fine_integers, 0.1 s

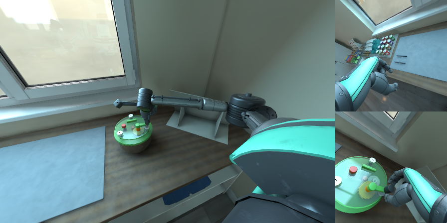R 537 -242 194, 2 -4 -100, 87 -49 3, 31, tips 15 24 124, 24 70 125, 6 70 125, -10 40 65, -22 39 60. L 389 428 352, 0 -1 -100, -86 -51 1, 21, tips 15 -22 125, 15 -72 125, 7 -43 74, -10 -40 66, -22 -39 60. Base. Head -35 35. Camera 96 -50 612, 64 -47 -61, -57 -82 3
53707,-24176,19369,26773,15605,-95,3144,1494,2367,12400,2370,7012,12482,632,7009,12528,-969,4018,6473,-2163,3902,5955,38940,42812,35196,27201,-15589,-11,2062,1504,-2183,12462,1489,-7179,12502,656,-4311,7450,-969,-4002,6618,-2157,-3910,5956,0,0,0,-6046,6096

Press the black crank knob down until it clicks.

53698,-24200,20697,26770,15609,-87,3183,1512,2376,12402,2360,7049,12482,629,7077,12453,-970,4022,6554,-2143,3905,5964,38923,42814,35202,27201,-15589,-11,2039,1519,-2198,12462,1482,-7142,12500,652,-4324,7473,-970,-4004,6632,-2140,-3909,5958,-14,-21,0,-6050,6092
